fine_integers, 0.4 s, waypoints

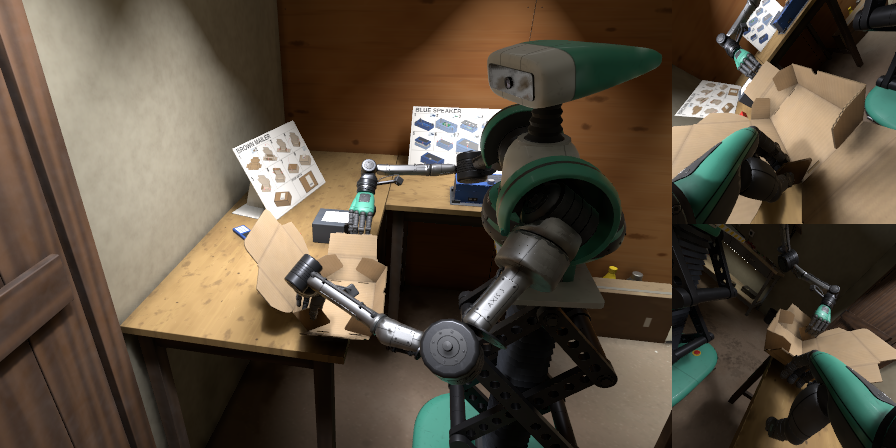R 429 -267 870, 0 24 -97, -1 97 24, 57, tips 15 11 124, 21 83 125, 4 83 125, -12 84 122, -27 85 109. L 500 128 865, 17 -4 -98, 7 100 -3, 0, tips 15 -39 124, 20 -52 125, 4 -52 125, -13 -51 122, -28 -50 109. Base. Camera 262 979 1572, 18 -87 -46, -98 -20 -1
42860,-26747,87031,213,-31181,-3749,5702,1500,1089,12402,2089,8258,12516,430,8323,12529,-1232,8370,12180,-2734,8491,10923,49974,12760,86485,966,29651,-543,0,1527,-3933,12357,2047,-5239,12516,400,-5239,12464,-1258,-5146,12203,-2812,-5011,10916,0,0,0

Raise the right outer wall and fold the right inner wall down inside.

42882,-26789,87020,215,-31187,-3740,5684,1496,1087,12398,2091,8241,12515,430,8319,12527,-1234,8331,12197,-2718,8477,10930,49035,12364,86085,32,28096,3,0,1697,-5774,11599,2049,-4123,12115,408,-4796,12277,-1185,-4795,12062,-2800,-4994,10914,-14,7,9
